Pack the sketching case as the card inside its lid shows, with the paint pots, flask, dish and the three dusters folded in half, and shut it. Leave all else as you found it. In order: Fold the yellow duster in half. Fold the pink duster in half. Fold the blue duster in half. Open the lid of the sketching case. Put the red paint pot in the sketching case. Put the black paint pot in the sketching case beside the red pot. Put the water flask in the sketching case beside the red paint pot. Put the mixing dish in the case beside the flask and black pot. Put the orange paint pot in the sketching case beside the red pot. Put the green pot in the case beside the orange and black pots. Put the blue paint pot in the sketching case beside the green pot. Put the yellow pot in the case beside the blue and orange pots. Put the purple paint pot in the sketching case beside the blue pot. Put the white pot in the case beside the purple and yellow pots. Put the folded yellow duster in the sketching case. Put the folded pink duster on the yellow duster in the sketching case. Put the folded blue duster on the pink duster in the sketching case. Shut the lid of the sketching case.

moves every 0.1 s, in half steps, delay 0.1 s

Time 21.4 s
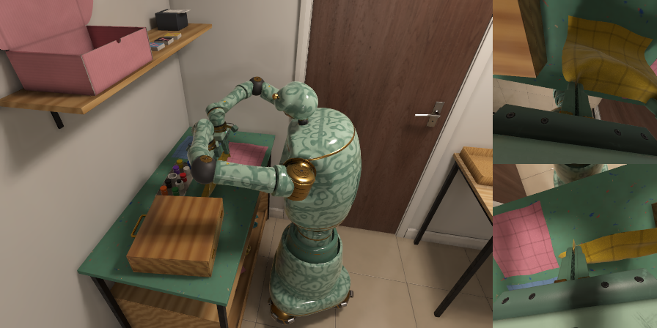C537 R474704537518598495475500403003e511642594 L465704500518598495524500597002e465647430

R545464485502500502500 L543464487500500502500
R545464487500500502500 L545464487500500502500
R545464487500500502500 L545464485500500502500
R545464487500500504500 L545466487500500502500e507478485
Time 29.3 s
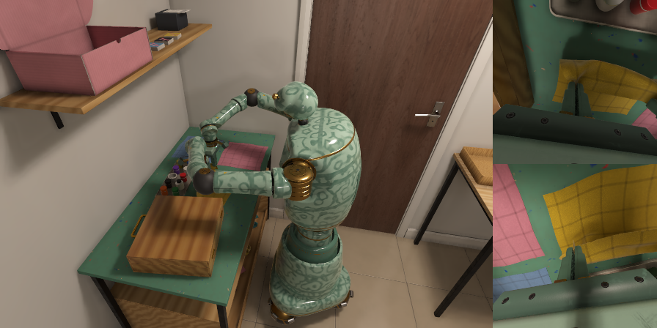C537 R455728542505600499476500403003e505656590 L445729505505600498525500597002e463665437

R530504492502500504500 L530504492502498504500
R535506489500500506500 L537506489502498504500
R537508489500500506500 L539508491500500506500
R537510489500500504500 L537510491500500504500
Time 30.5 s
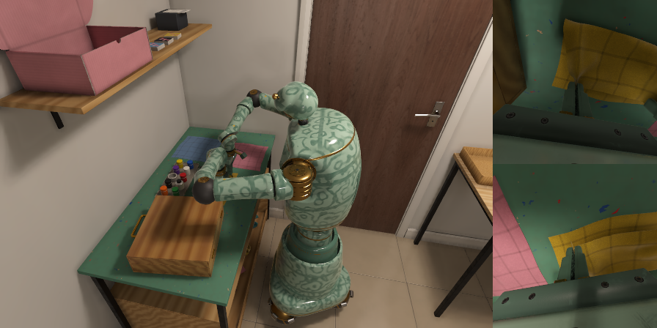C537 R476739537500600500476500403003e509660596 L466740500500600500524500597002e463669429

R518528495 L520526495
R512520497 L512518497
R508508497
L504502500
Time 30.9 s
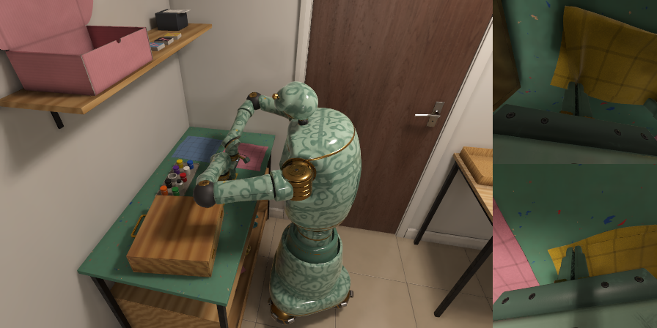C537 R479745536500600500476500403003e509664596 L469745499500600500524500597002e463673429

hold
hold
R504502500 L504500498
R508502499500500502514 L508502493500500500514
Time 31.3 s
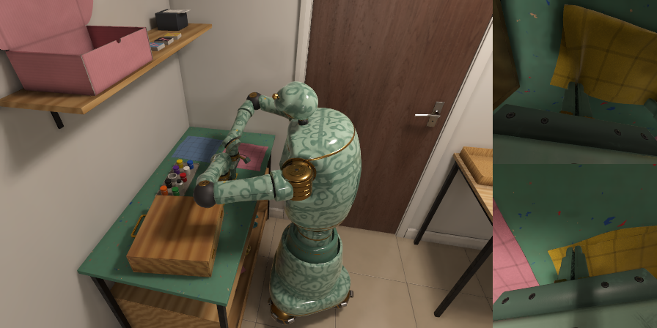C537 R479744536500600500476500403003e509664597 L469745499500600500524500597002e463673429

R510500503 L505502492
R509500507500500500532 L499500490500500500534
R505500512 L497498488
R505498514500500500510 L497498486500500500509
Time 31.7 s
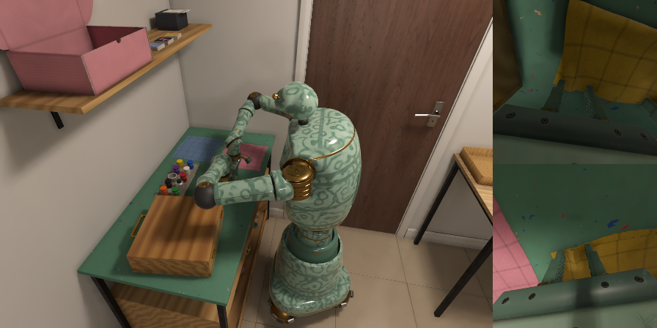C537 R481745537499600500476500403036e510664598 L470746497500600500524500597036e464673427

R505496512 L497496486
R503494510 L497492490
R502482506 L500480496
R502466504 L500466500
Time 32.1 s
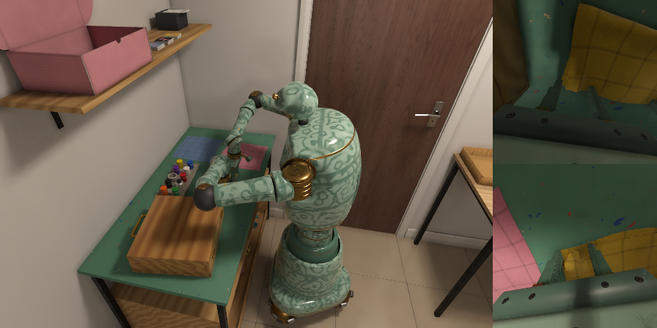C537 R481744539499600500476500403046e512663600 L469745494500600500524500597046e464672424

R504446506 L504448504
R507434510500500500497 L507434510500500500497
R511436515 L509434513
R515442517 L513440517
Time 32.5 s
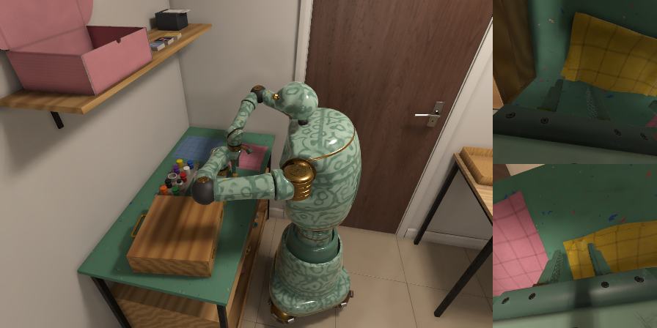C537 R482732541499600500476500403043e514657602 L470733496500600501524499597043e463665424

R516444521502500498497 L515442519
R518444523502500498496 L514440521498500500497e502462522
R515454519 L513450517
R511470513 L509468511
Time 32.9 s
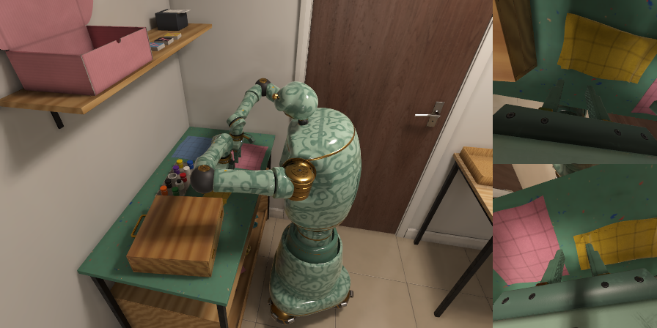C537 R486720546499600501476500403039e520649606 L473720500500600500524500597040e463656428

R504484506 L504484506
R502494502500500500500
hold
hold
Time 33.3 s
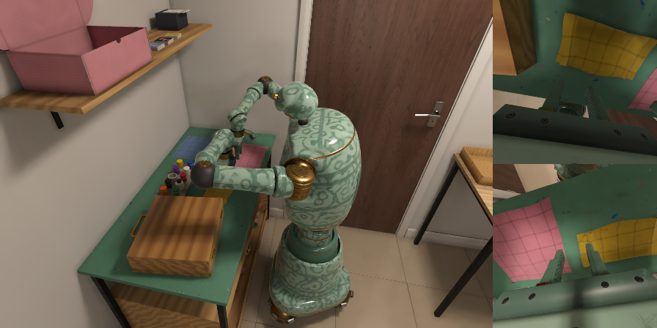C537 R487717547499600501476500403039e523647608 L473717501500600500524500597040e464653430

B500500499
B503500491
B507501476
R498500502 B511503460
B515504447
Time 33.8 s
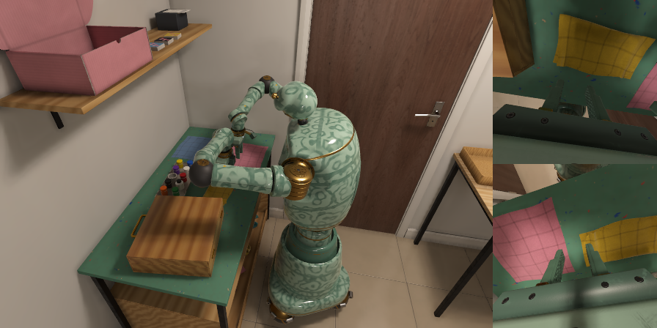C537 R488717550499600501473501404039e526647610 L473717505500600500527500596040e461653434

B518504437
B519503433
B519503434
B517503440
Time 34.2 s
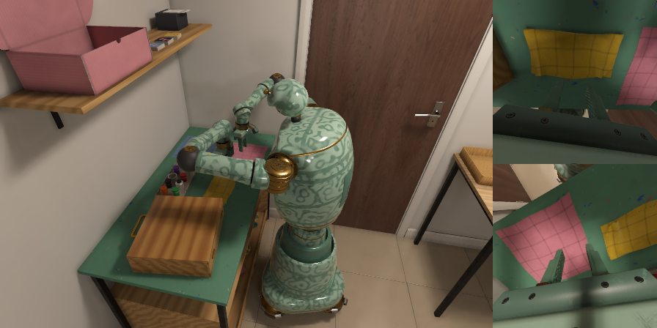C537 R493717566500600501456500410039e541647618 L470717524500600500544500590040e446653457

B514503450
B510503466
B505502482
hold
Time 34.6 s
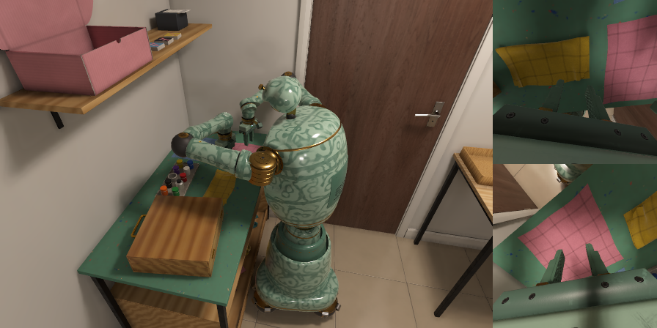C537 R500717579500600501443500418039e555647623 L471717541500600500557500582040e437653478

hold
hold
hold
R496500504500508500500 L500500502
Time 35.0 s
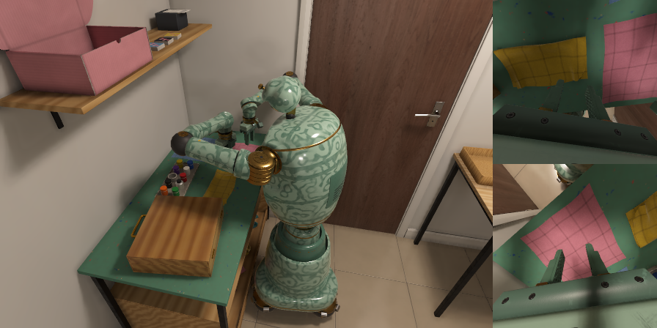C537 R501717580500600501442500418039e556647623 L472717542500600500558500582040e437653479

R493500511500518500500 L498502506500498500500
R487502517500528500500 L497504512500496500500
R483502521500534500500 L495506514500494500500
R483502521500536500500 L495506514
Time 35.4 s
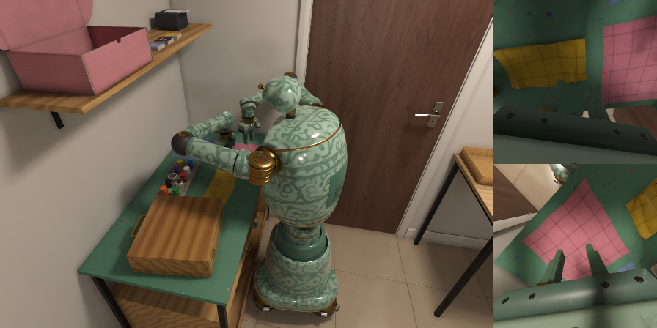C537 R499718582500600501432500426039e556648623 L471718543500600500556500583040e437653480

R485504521500536500500 L495506514500496500500
R483504521502536502500 L495506512500494500500
R483502521502536502500 L495506514
R483502521500536500500 L497506514500496500500
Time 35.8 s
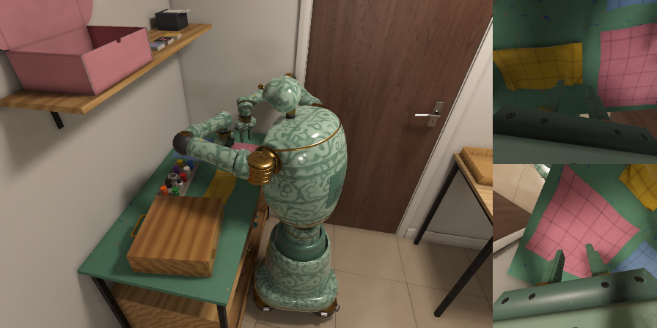C537 R495718587500600500415500447039e556649623 L470719546500600499553500585040e438654482

R484502523500536500500 L497506514500494500500
R483504521500536500500 L495506514
R483502521500536502500 L495506514502496500500
R483502521500536502500 L495506514502494500500
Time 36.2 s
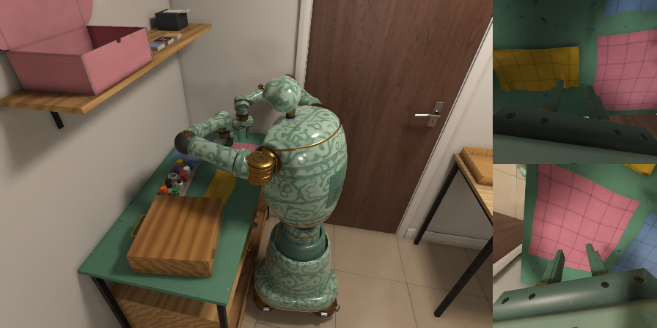C537 R491719592500600500404500473039e554651623 L469721550500600499550500586040e439655485

R483502521502536500497 L495504514500494502500
R485504519502536500500 L495506514500496502500
R485504521500536500500 L495506514500496500500
R485504521500536502500 L495506514500496500500
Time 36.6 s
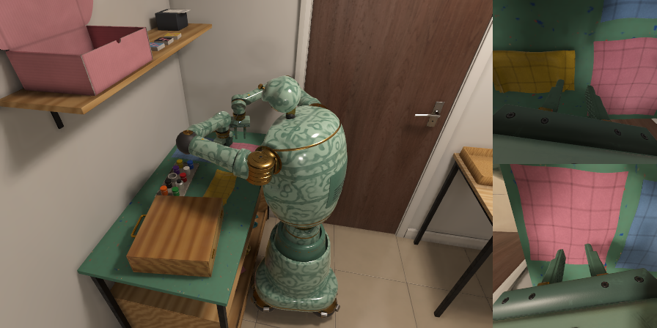C537 R487720596500600500400500500036e553653623 L467722553500600500547500588040e440656487

R485504519500536502500 L495506514500496500500
R485506517502536500500 L495506514502494500500
R485506517502536500500 L495506512502494500497
R485506519500536502500 L495506514500496500500
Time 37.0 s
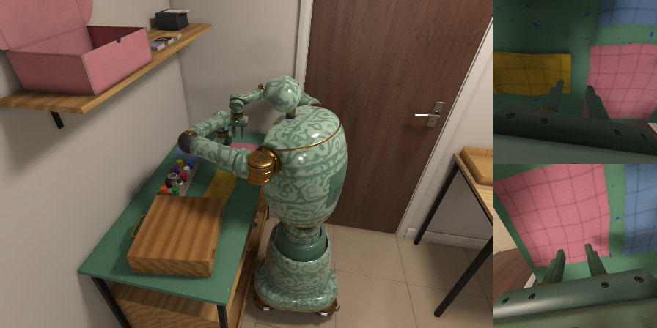C537 R484721601500600500404501527036e552654623 L466724556500600500544500590040e441658489

R487504519500536502500 L497504514500496500500
R489506517500536500500 L497504514500494500500
R489506515502536500500 L495506514
R489506517502536500500 L495506514500496500500
